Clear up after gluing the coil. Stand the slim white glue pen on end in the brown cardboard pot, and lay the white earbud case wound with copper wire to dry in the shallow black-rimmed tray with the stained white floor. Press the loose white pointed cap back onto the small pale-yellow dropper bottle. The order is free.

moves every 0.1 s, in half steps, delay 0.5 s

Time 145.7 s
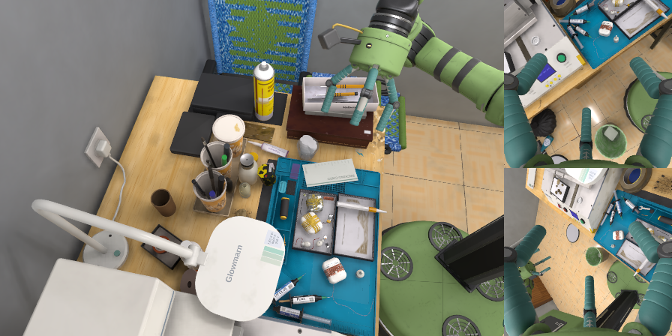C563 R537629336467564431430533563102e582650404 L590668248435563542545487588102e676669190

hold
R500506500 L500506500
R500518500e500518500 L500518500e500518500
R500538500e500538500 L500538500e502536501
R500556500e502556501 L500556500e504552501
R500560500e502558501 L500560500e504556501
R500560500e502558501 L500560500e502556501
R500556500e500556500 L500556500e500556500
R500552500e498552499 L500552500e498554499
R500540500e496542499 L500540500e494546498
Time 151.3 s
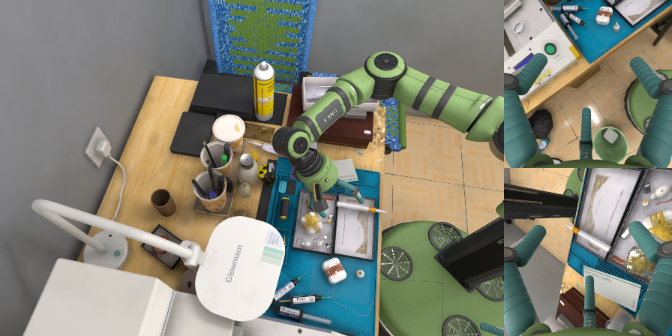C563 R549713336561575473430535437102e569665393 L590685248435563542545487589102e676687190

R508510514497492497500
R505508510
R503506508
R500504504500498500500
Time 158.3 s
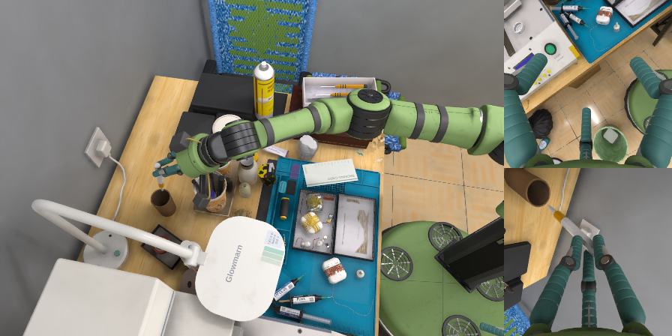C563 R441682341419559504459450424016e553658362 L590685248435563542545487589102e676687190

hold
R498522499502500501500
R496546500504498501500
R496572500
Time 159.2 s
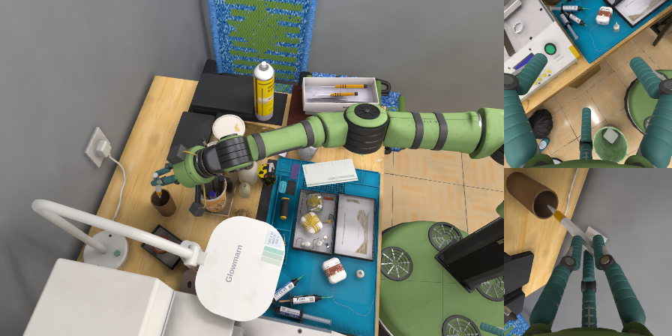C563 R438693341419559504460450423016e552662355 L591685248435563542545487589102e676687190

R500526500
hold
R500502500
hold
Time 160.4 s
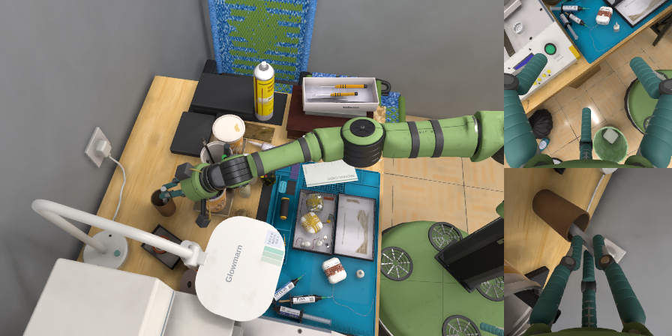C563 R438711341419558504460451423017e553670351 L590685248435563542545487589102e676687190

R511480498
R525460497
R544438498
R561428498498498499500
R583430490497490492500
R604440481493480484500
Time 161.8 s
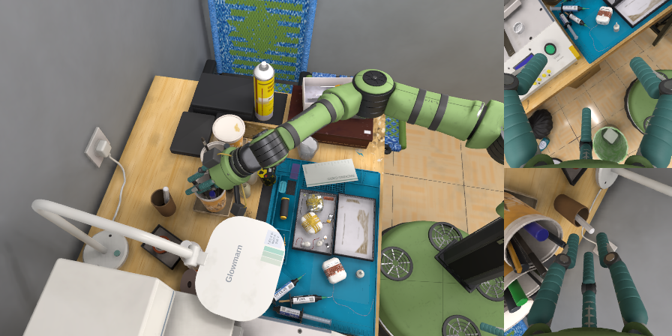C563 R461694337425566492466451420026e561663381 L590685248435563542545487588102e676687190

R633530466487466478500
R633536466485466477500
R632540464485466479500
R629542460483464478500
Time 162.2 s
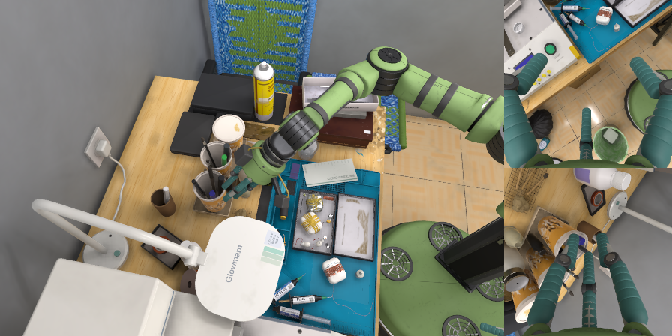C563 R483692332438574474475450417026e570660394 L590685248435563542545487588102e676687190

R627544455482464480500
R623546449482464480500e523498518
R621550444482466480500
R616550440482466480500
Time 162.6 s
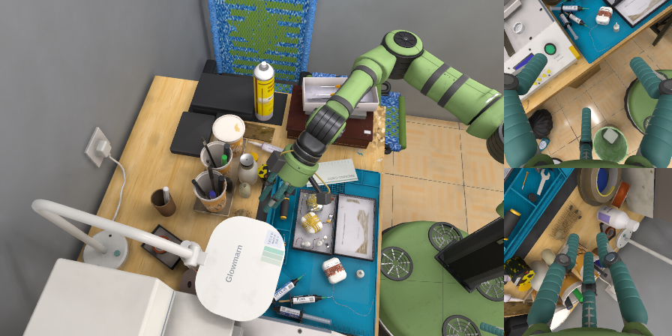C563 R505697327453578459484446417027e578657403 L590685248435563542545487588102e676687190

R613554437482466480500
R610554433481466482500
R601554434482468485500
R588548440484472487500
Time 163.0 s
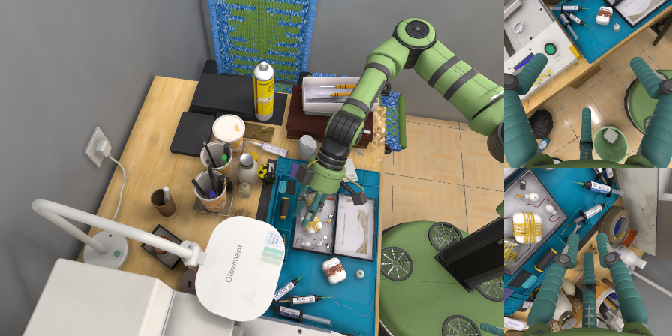C563 R526704320471578444494440420026e585654407 L591685248435563542545487588102e676687190

R569540450487478489500
R549530461490484492500
R530518477494490493500
hold
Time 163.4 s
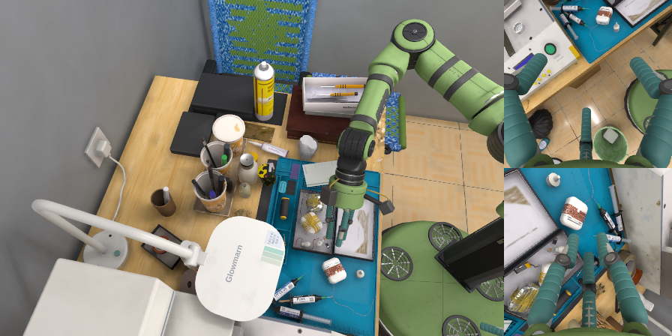C563 R545713310491574433502433426027e585655407 L591685248435563542545487589102e676687190

hold
R500500500500500500500
hold
hold
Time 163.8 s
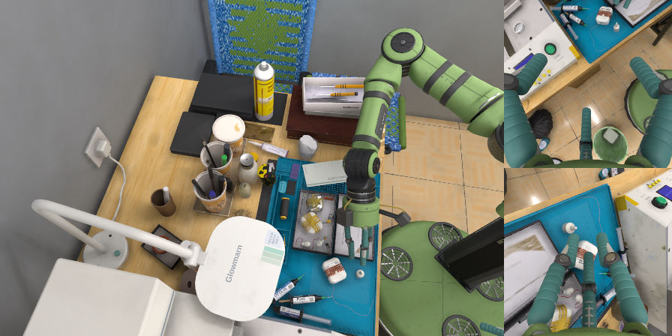C563 R558720301506568427507427432026e580659404 L590685248435563542545487589102e676687190

hold
R502516490500500500497
R502532479
R503544475
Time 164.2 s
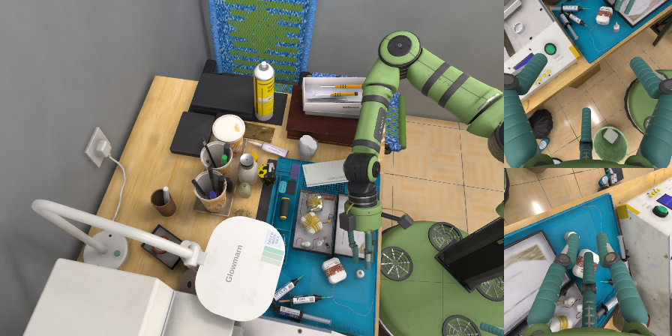C563 R559721300509567426507426434026e579659403 L590685248435563542545487589102e676687190

R501546477
R502540484
R503534488
R502524494
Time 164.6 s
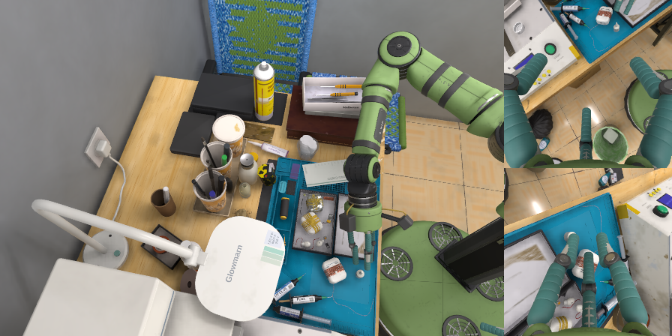C563 R559722299508567426507426433024e579659403 L591685248435563542545487589102e676687190

hold
hold
hold
hold
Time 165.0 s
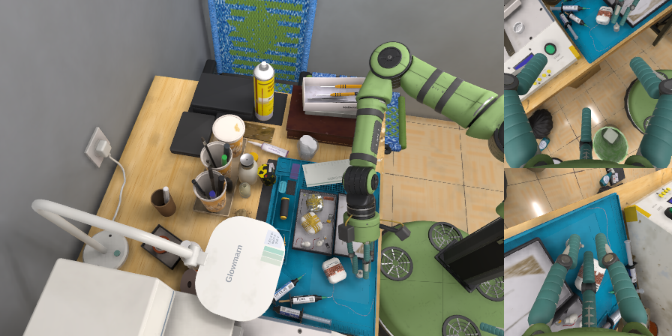C563 R560729295508567426507426434023e574664399 L590685248435563542545487589102e676687190

R500498500500500500484
R498496499
hold
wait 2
R500496500
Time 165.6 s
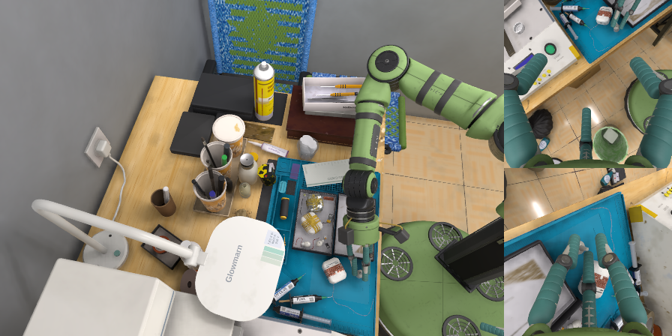C563 R560731295508567426507426433024e574664398 L590685248435563542545487589102e676687190

R499476502
R497454503500502500500
R488442508505508498500
R479446515512518492500
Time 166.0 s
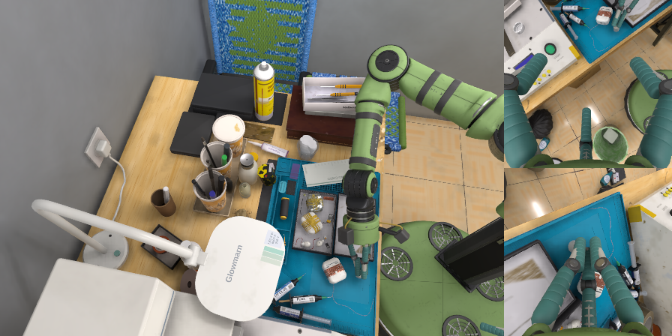C563 R560731295508567426507426433008e574664398 L590685248435563542545487589102e676687190

R470458523520528488500
R461470528523534485500
R457476533525540484500
R454478536525542486500
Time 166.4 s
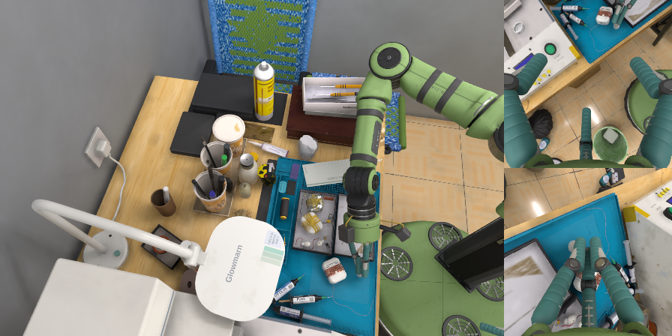C563 R559726295508567426507426433008e575663399 L590685248435563542545487589102e676687190

R454480536525544486500
R454480536524544488500
R455482532521546489500
R457484533521546491500
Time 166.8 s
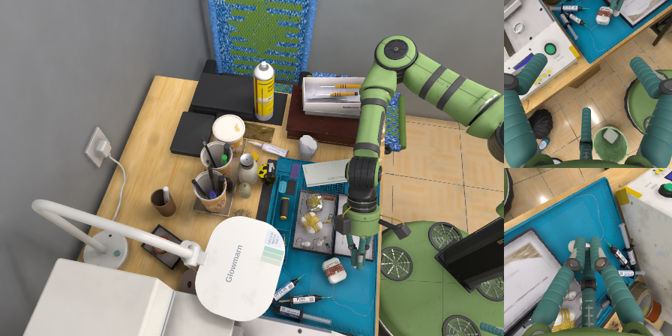C563 R554719299501575434489435425008e577660401 L590685248435563542545487589102e676687190

R460484532521546491500
R459484533520546493500
R459484533519548495500
R457486533517548496500
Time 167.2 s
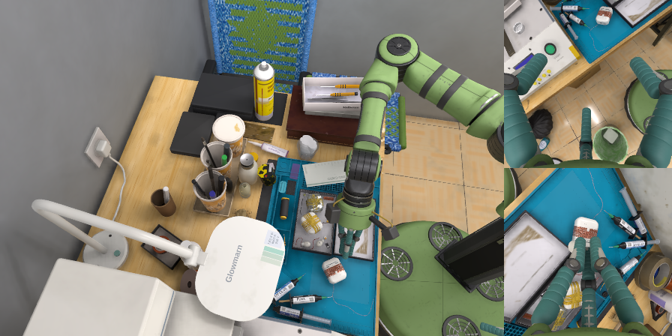C563 R546716305492584446465447423008e576659401 L590685248435563542545487589102e676687190

R457486533516550498500
R456488535516550498500
R454488536515550500500
R453488538514548501500
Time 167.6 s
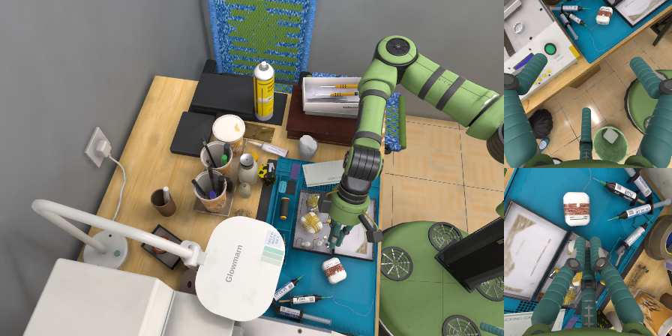C563 R540713310484589457446456428008e575659400 L590685248435563542545487589102e676687190

R453490538514548503500
R453490538513548505500e483498483
R451490539512550507500e481496482
R450490541512550509500
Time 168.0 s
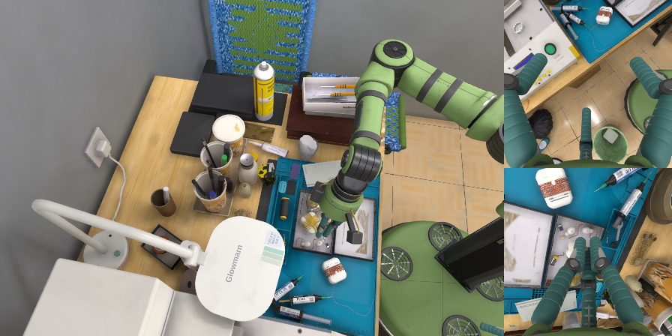C563 R532711316475593473425464445008e572660397 L590685248435563542545487589102e676687190

R447492542511550511500
R447492542510548513500
R447492542509548514500
R446492544509548514500
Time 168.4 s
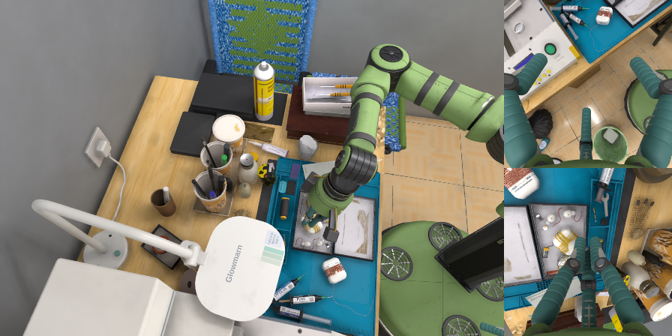C563 R526709322469594486414466462008e570660394 L590685248435563542545487589102e676687190

R447492542509548516500
R449494542508548518500
R451494539507548520500
R452494539506546522500
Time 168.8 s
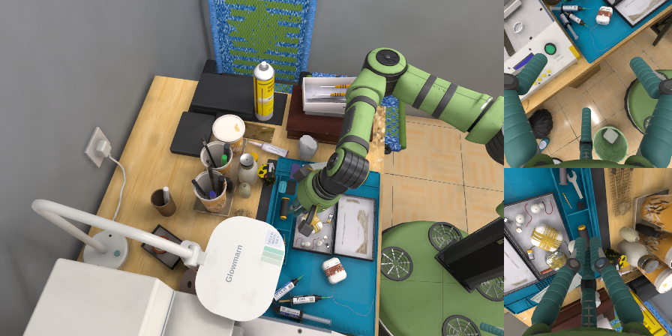C563 R516708329461592504409461488008e567660391 L590685248435563542545487589102e676687190

R451494537506546524500
R452494539506544524500
R452494539505544526500
R452494539504542527500
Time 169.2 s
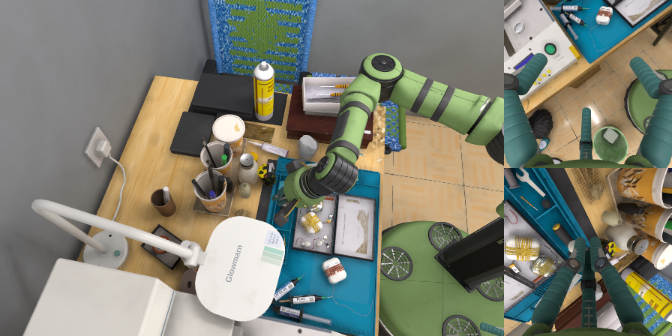C563 R508707335456588517411454508008e565661388 L590685248435563542545487589102e676687190

R453496538505542530500
R456498536505540530500
R457504533504536527500
R462512530503530525500
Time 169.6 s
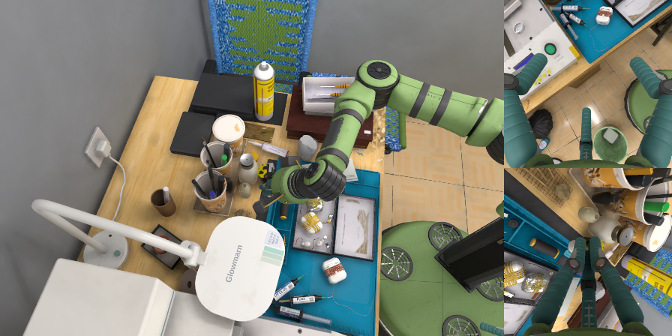C563 R499706342451580534425442530008e562662383 L590685248435563542545487589102e676687190

R466524527
R472532521501510509500
R482526514
R491516507
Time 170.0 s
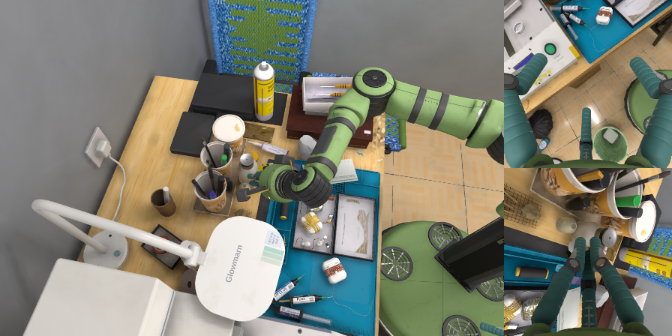C563 R493705348449572546441431543008e561664380 L590685248435563542545487589102e676687190

hold
hold
hold
R500516500500500500492
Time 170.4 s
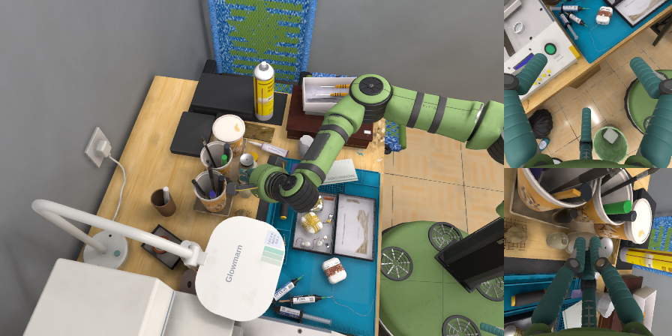C563 R487709352448567553453426548008e559666377 L590685248435563542545487589102e676687190

R500532500
R500538500499500502500
R500534500
R500528500
R500524500
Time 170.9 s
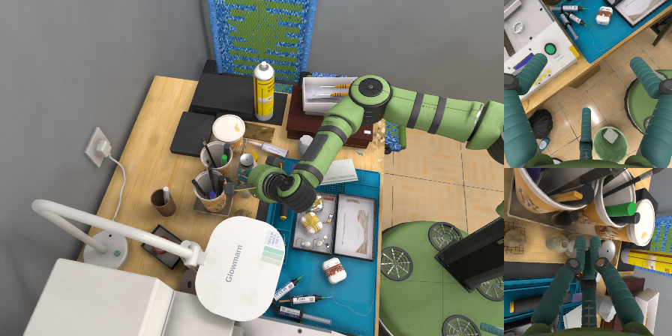C563 R486710353448567553453426548008e559667377 L591685248435563542545487589102e676687190

R500524500
R500528500
R500536500
R500544500
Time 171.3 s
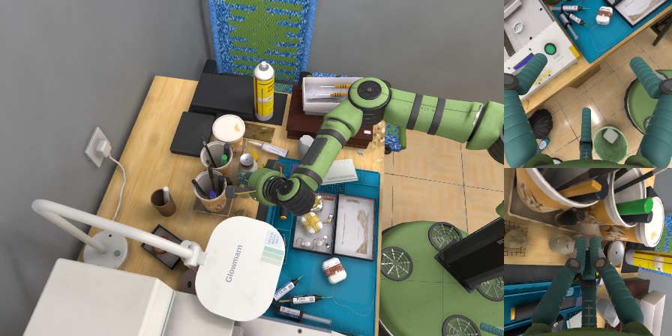C563 R486715353447567553454425548007e559668377 L590685248435563542545487589102e676687190

R499544502
hold
hold
R499542502499498491500
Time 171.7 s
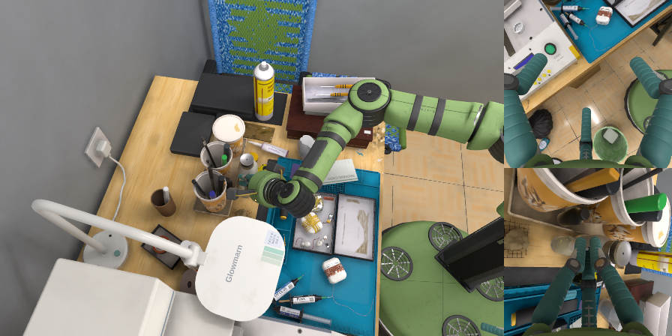C563 R486718353446566553455425548007e559670376 L591685248435563542545487589102e676687190

R497530501
R497516501
R499504502
R499494502
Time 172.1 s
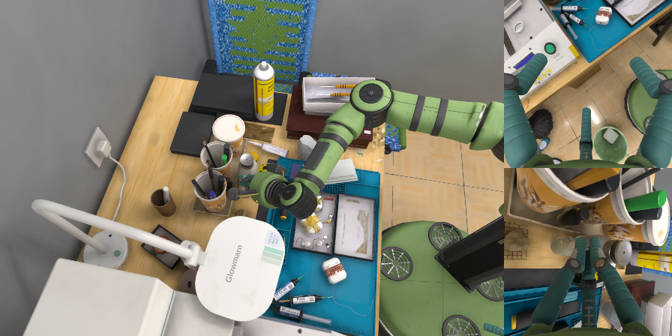C563 R487718353445564554457423548007e559670376 L592685248434563542545487589102e676687190

R499492502
hold
hold
hold
hold
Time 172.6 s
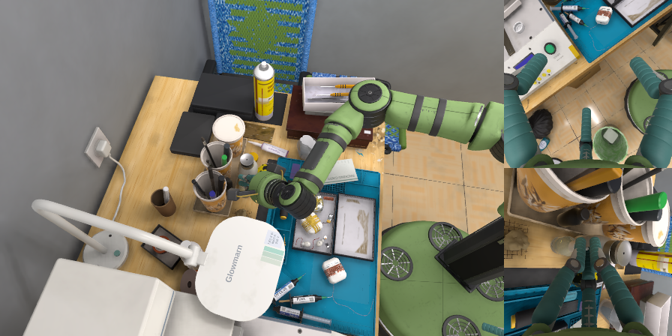C563 R486718353446565553455424547007e560669377 L591685248435563542545487589102e676687190

R500500500
hold
hold
hold
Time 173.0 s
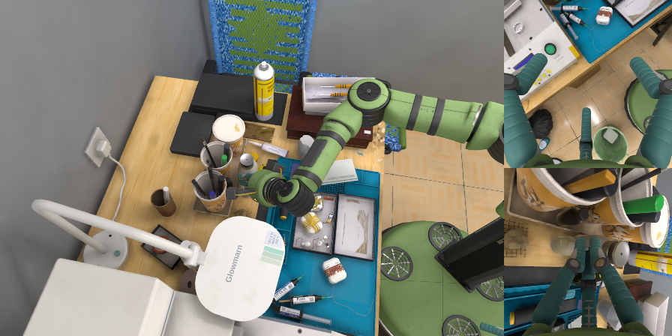C563 R486717353447566553454425548007e560669377 L591685248435563542545487589102e676687190

hold
hold
hold
hold
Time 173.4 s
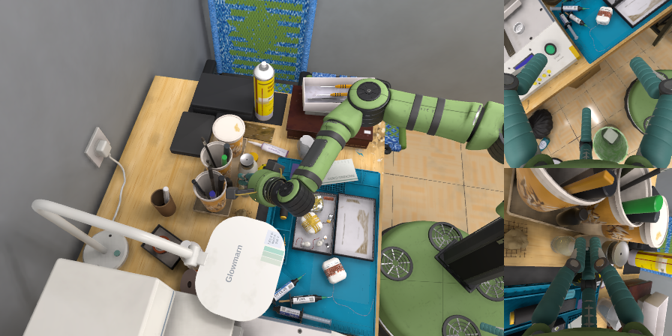C563 R486717353447566553454425548007e560669377 L590685248435563542545487589102e676687190

hold
hold
hold
hold
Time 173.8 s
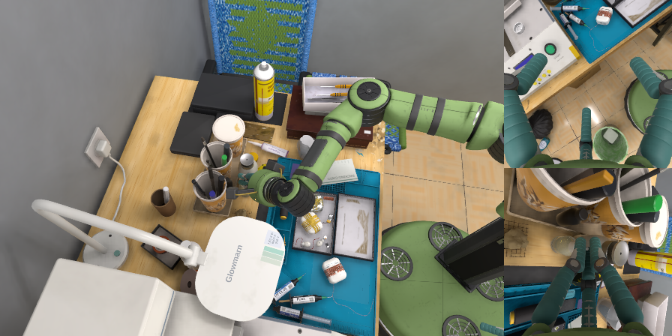C563 R486717353447566553454425548007e560669377 L590685248435563542545487589102e676687190

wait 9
R500504500
R500506500
R500508500
hold
hold
hold
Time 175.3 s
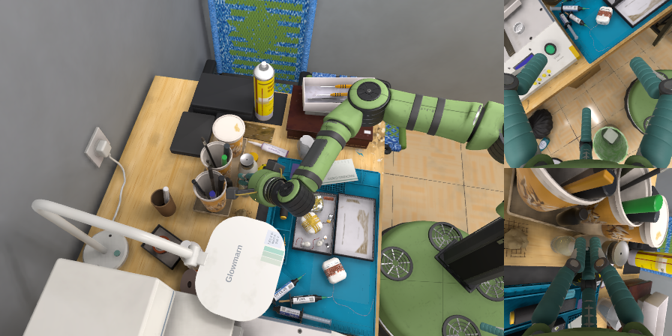C563 R486717353447566553454425548007e560669377 L590685248435563542545487589102e676687190

hold
R500500500500500500519
hold
hold
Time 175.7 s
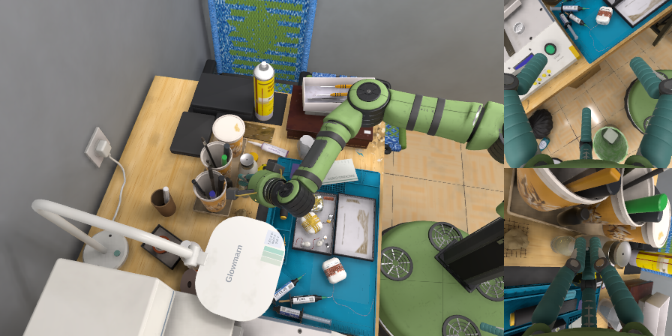C563 R486718353447566553454425548007e560669377 L590685248435563542545487589102e676687190

hold
hold
R500496500e498492499
R500492500
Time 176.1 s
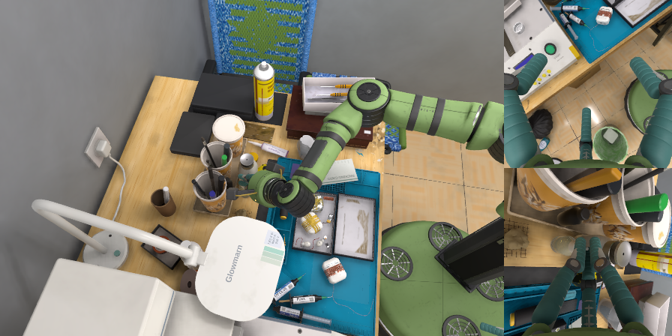C563 R486718353447566553454425548009e560669377 L590685248435563542545487589102e676687190

R500490500
hold
hold
hold
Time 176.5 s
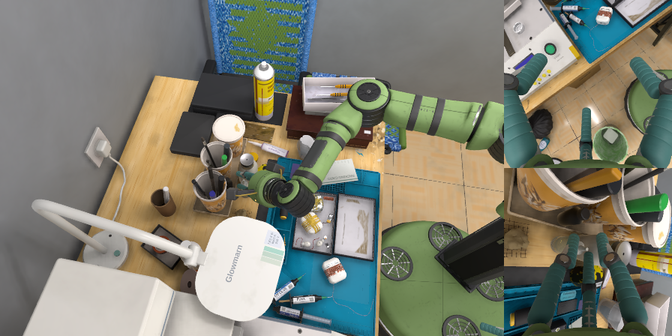C563 R486718353447566553454425548026e560669377 L590685248435563542545487589102e676687190

R501496498
R504478495
R511456489
R525442480492502503500
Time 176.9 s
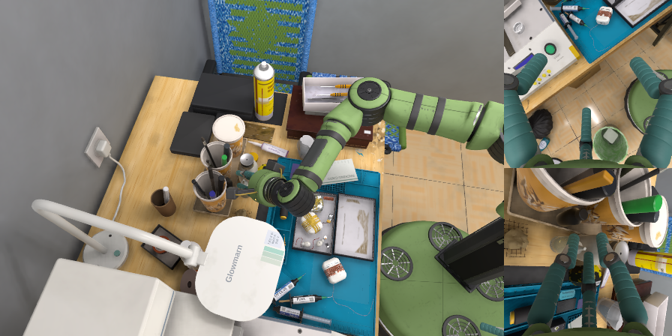C563 R486717353447566553454425548026e559668377 L591685248435563542545487589102e676687190

R541440471483504506500
R556456462471506508500
R567472455461508511500
R573486451457510511500
R577496451455512510500
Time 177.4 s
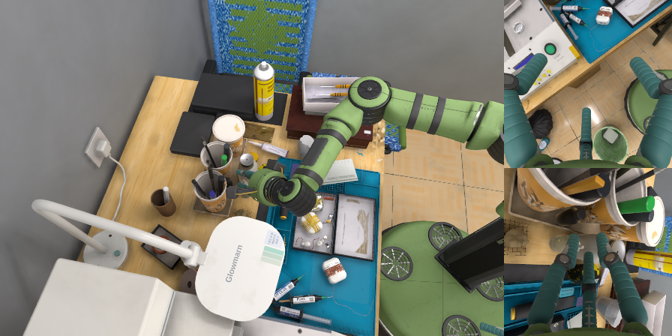C563 R487714352447566553454425548026e559667377 L590685248435563542545487589102e676687190

R581500448453512510500
R586504444452512507500
R588508440453512505500
R585510441454514503500
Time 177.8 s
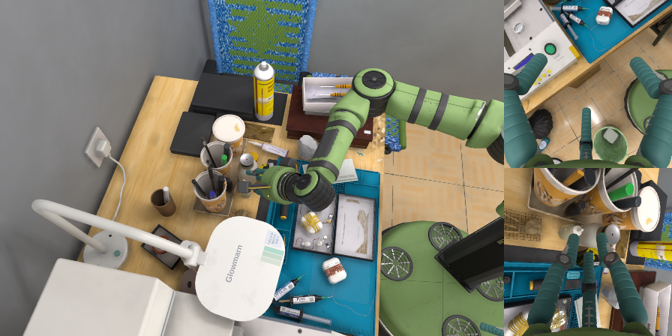C563 R495706347445571545458430558026e561665381 L590685248435563542545487588102e676687190

R578514443452514503500
R569514443452514501500
R562518440451514498500
R557518436452514496500
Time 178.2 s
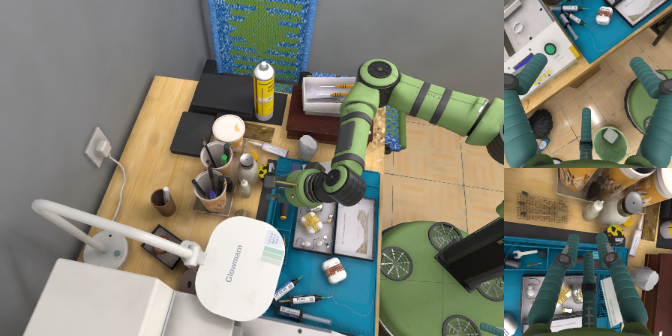C563 R510705337443577527467448579026e565663388 L590685248435563542545487588102e676687190

R556524429453514494500
R554526422453514494500
R553530413454516491500e483512476
R552530406455516489500e478518468
